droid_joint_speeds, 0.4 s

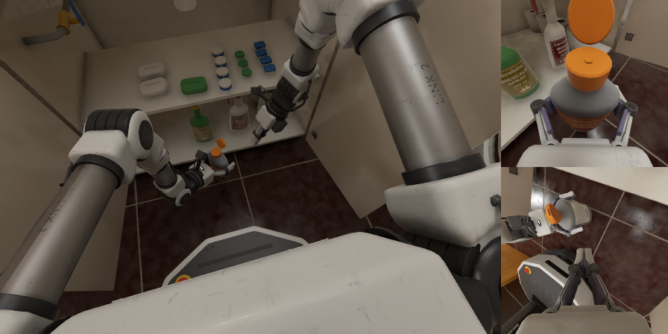R joints 114 -1 101 64 -33 99, 516 -140 332, -6 48 -88, 34 -82 -47, 0. L joints 80 -16 84 -35 70 -5, 547 -32 210, 56 -74 -37, -80 -60 0, 80. Torso joints 190. Camera 116 -17 981, 43 -12 -89, -26 -96 0

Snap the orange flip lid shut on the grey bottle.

[-0.02, -0.03, 0.00, -0.04, 0.05, 0.10, 1.00, -0.02, -0.07, -0.07, -0.52, -0.11, 0.03, 0.27, 0.000]
